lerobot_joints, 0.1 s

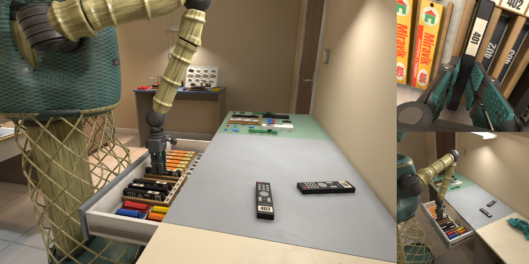R joints 107 -13 11 132 15 26 11, 381 -90 737, 0 0 -100, -16 -99 0, 20. Torso joints 757. Base. Camera 659 -1016 1214, -10 94 -31, 99 10 -1
{"j1.pos": 106.6, "j2.pos": -13.5, "j3.pos": 11.1, "j4.pos": 131.8, "j5.pos": 15.3, "j6.pos": 26.5, "j7.pos": 11.3, "grip.pos": 17, "t1.pos": 757.0, "forward.pos": 0.0, "left.pos": 0.0, "turn_left.pos": 0.0}

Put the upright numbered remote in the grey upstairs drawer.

{"j1.pos": 106.4, "j2.pos": -13.5, "j3.pos": 11.1, "j4.pos": 131.7, "j5.pos": 15.3, "j6.pos": 26.5, "j7.pos": 11.3, "grip.pos": 31, "t1.pos": 756.9, "forward.pos": 0.0, "left.pos": 0.0, "turn_left.pos": 0.0}
